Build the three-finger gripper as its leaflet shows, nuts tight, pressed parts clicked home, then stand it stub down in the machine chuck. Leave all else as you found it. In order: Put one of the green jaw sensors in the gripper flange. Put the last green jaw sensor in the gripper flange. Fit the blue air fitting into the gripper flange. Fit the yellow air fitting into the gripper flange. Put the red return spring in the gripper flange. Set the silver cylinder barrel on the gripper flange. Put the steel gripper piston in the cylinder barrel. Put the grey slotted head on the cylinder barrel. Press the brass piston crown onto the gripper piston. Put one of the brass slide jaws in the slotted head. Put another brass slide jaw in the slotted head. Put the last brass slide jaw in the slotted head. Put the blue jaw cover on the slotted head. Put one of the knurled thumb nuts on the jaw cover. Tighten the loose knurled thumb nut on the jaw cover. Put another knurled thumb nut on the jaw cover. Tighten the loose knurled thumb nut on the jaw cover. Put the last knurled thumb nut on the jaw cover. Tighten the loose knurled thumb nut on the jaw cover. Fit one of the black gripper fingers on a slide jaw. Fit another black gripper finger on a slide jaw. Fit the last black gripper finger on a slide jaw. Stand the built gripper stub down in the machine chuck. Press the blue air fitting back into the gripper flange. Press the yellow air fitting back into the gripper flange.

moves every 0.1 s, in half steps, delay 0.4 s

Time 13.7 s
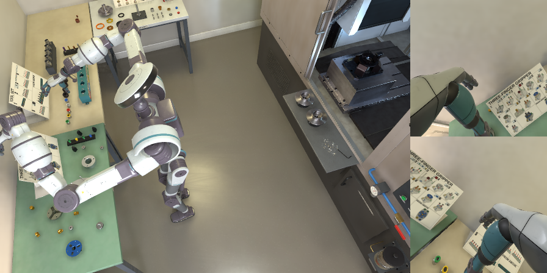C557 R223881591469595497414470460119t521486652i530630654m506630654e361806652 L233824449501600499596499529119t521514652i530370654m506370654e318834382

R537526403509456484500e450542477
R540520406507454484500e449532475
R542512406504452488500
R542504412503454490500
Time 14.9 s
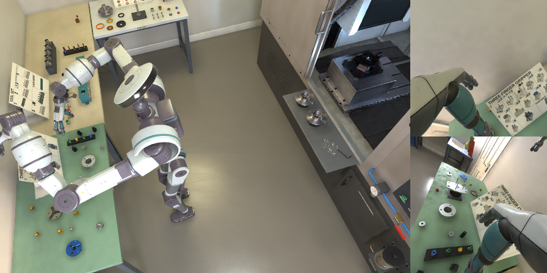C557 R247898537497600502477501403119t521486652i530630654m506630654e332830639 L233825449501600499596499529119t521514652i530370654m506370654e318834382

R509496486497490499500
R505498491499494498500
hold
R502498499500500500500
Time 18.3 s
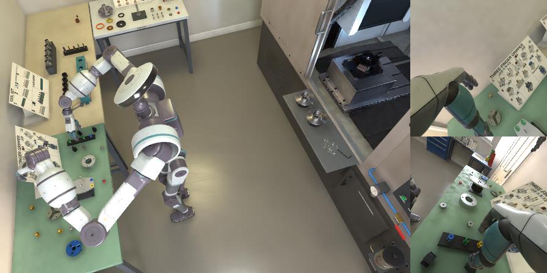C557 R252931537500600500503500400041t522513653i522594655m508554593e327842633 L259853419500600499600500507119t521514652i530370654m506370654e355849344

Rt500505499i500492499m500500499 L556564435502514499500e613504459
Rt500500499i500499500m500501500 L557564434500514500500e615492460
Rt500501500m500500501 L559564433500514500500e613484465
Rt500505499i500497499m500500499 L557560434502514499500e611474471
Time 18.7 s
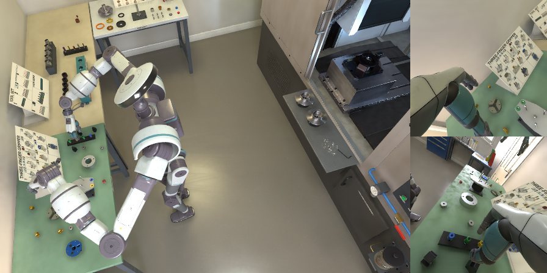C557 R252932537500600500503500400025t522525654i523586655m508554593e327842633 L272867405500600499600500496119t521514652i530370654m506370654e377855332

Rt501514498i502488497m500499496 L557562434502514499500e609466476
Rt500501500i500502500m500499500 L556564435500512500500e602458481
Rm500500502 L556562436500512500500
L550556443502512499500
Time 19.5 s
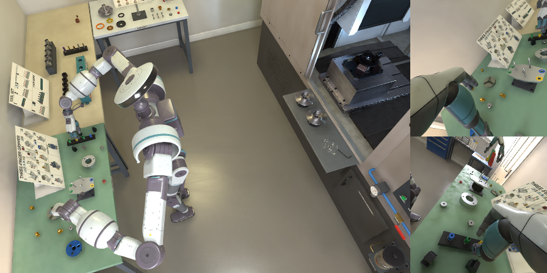C557 R252932537500600500503500400013t522534652i523582654m508554592e327842633 L296893377500600499597500476119t521514652i530370654m506370654e423845320

hold
hold
hold
R509506501
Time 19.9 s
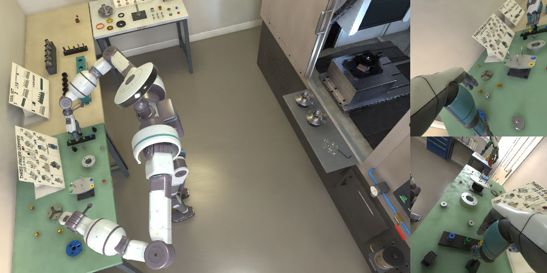C557 R252932537500600500503500400017t522532653i523584654m509554593e327842633 L303901369499600500595501470119t521514652i530370654m506370654e433839318

R518514501
R522520502 L500500500
R520522501
R515524500
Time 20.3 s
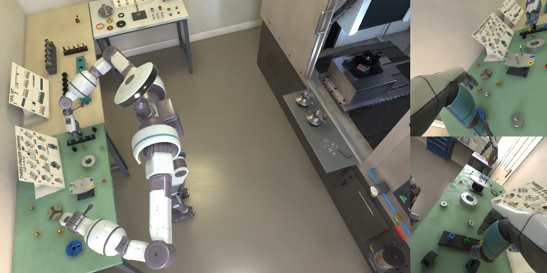C557 R252932537500600500503500400017t522532653i523584654m509554593e327842633 L304901369500600500595500470119t521514652i530370654m506370654e433839318

R509524501
R503518501
R500512500
hold
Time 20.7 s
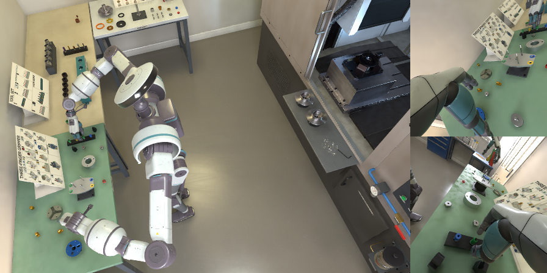C557 R257936537500600500503500400017t522532653i523584654m509554593e329842634 L304901369500600500595500470119t521514652i530370654m506370654e433839318

hold
hold
Rt500503500i500498500
Rt500505500i500497500
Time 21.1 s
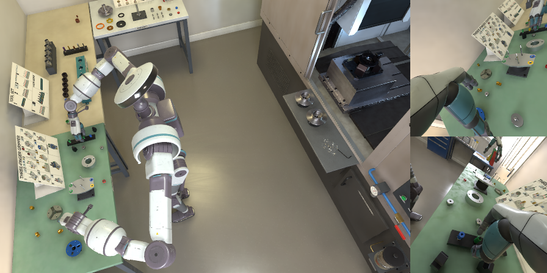C557 R257940537500600500503500400017t522532653i523584654m509554593e329844634 L303901369500600500595500470119t521514652i530370654m506370654e433839318

Ri500497500
Rt500504500i500496500
hold
Rt499503500i500496500
Rt499503500i500496500
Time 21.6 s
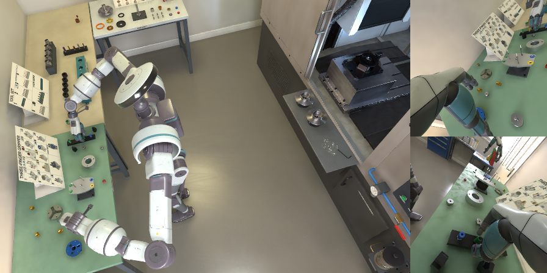C557 R257940537500600500503500400013t522535653i523582655m509554593e329844634 L304901369500600500595500470119t521514652i530370654m506370654e433839318

Rt500503500
Rt500503500i500496500
Rt500503500i500496500
Rt500503500i500496500
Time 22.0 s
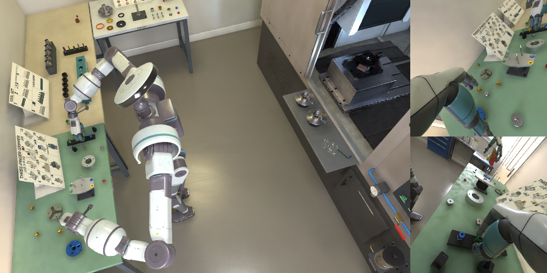C557 R257940537500600500503500400007t521539653i523578655m509554593e329844634 L304901369500600500595500470119t521514652i530370654m506370654e433839318

Rt500503500i501496500
Rt500501500i500499500
Rt501504499i501496499m500500498
Rt501506498i501494498m500499496
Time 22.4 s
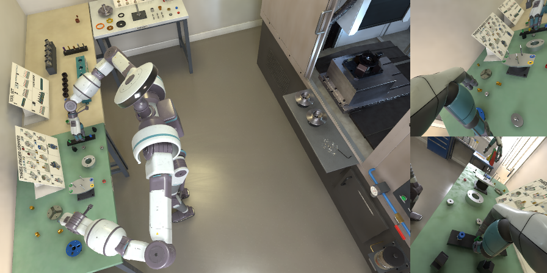C557 R257940537500600500503500400002t521542653i524574655m509554593e329844634 L303901369500600500595500470119t521514652i530370654m506370654e433839318

hold
R500498500t500507498i501493498m500500496
R500494500m500500496
R499484498m500500496
R500470496m500500496
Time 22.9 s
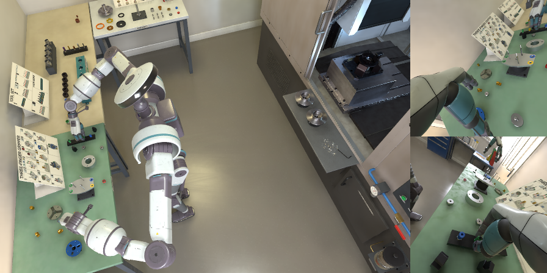C557 R257940537500600500503500400000t522543653i524572655m509554590e329844634 L304902369500600500595500470119t521514652i530370654m506370654e433839318

R502460473e491484499
R504456440m500500496
R505460412500502500500
R506470396t501506499m500500496
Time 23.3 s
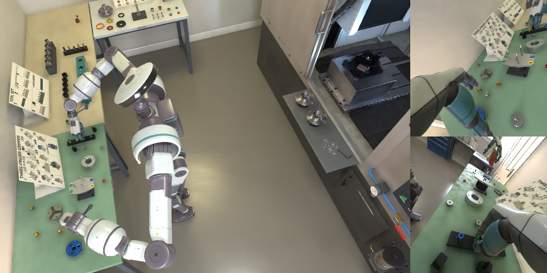C557 R257938537500600500503500400000t521544653i524572655m509554586e329843634 L303902369500600500595500470119t521514652i530370654m506370654e433839318

R507480394500504500500
R507484394m500501498
R505482395500502500500e449520449
R507482394499502498500
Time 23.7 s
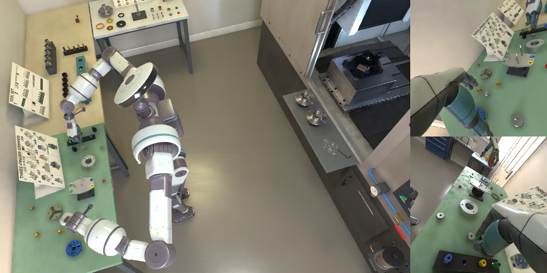C557 R258929524500600500502500400000t521544653i524572655m509554581e326842632 L304901369500600499595500470119t521514652i530370654m506370654e433839318

R507480394498504501500
R507482394
R507482394500502500500
R508482396500502500500e450516430
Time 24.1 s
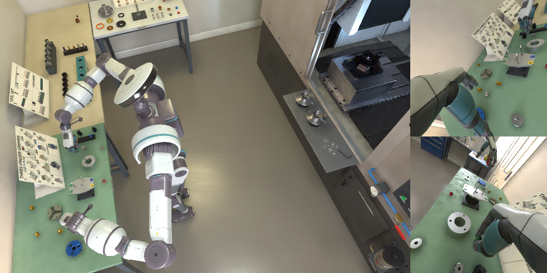C557 R259926504500600501500501400000t521544653i524572655m509555579e316848622 L303901369500600499595500470119t521514652i530370654m506370654e433839318

R507482394498504501500e454512428
R507482394
R507482394500502500500
R508484396500502500500
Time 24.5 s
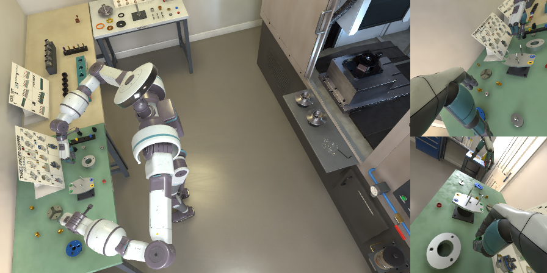C557 R261921479501600501498501400000t521544653i524572655m509555579e305853609 L304901369500600499595500470119t521514652i530370654m506370654e433839318

R506490403
R505500416499502503500
R507516441e482512451
R503524471t502507498m500501500
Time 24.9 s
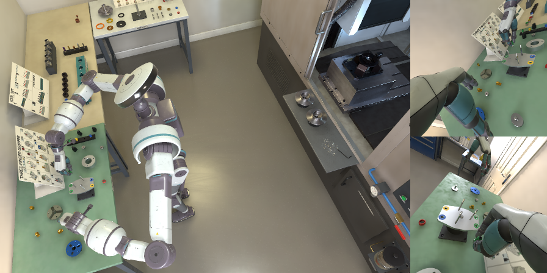C557 R262918457501600501496501400000t521544653i524572655m509555579e295856592 L304902369500600499595499470119t521514652i530370654m506370654e433839318

R501522491
hold
hold
hold
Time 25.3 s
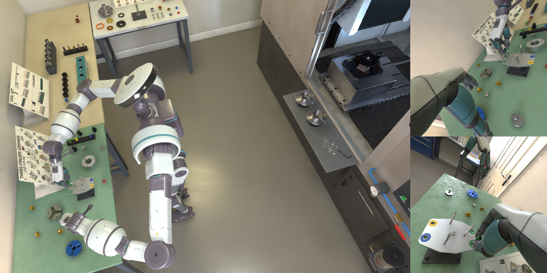C557 R263919441500600501495501400000t521544653i524572655m509555579e290859577 L304902369500600500595499470119t521514652i530370654m506370654e433839318

hold
R497502499500502500500
R496504500
R496506500
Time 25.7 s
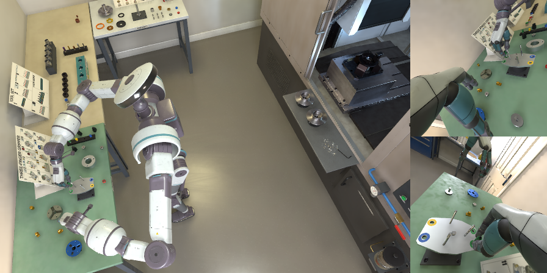C557 R263921440500600500494500400000t522544653i524572655m509556579e290860576 L303901369500600499595500470119t521514652i530370654m506370654e433839318

R498506501
R500506500
R502506499
R502506499
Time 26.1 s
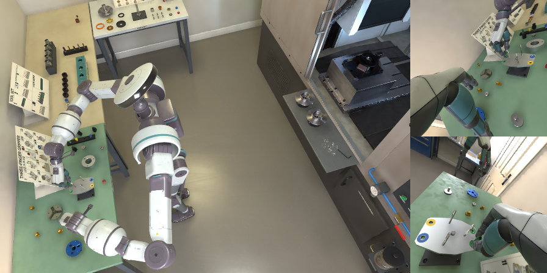C557 R262922440500600500494500400000t522544653i524572655m509556579e290861576 L304901369500600500595500470119t521514652i530370654m506370654e433839318

R500508500
R500508500
R500510500
R500512500
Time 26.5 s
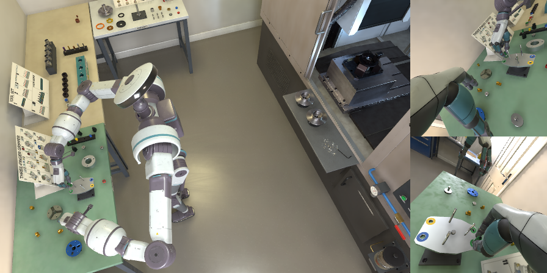C557 R262923440500600500494500400000t522544653i524572655m509556579e290861576 L304901369500600500595500470119t521514652i530370654m506370654e433839318

R497506499
R500506500
R500508500
hold
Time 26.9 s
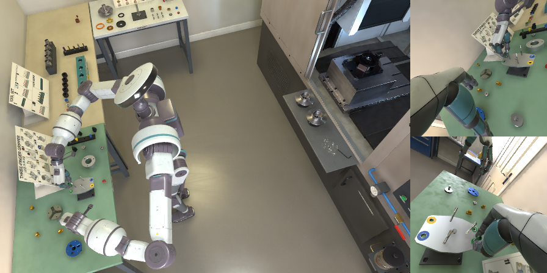C557 R263925440500600500494500400000t522544653i524572655m509556579e290862575 L304902369500600500595500470119t521514652i530370654m506370654e433839318

R499508498
R499500498
hold
hold
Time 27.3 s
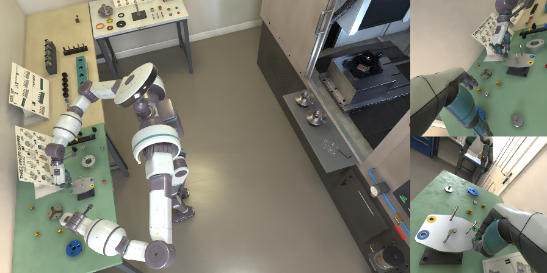C557 R263925440500600500494500400000t522544653i524572655m509556579e290862576 L304901369500600500595500470119t521514652i530370654m506370654e433839318

hold
hold
hold
Rt501504499i500497499
Rt500501500i500499500
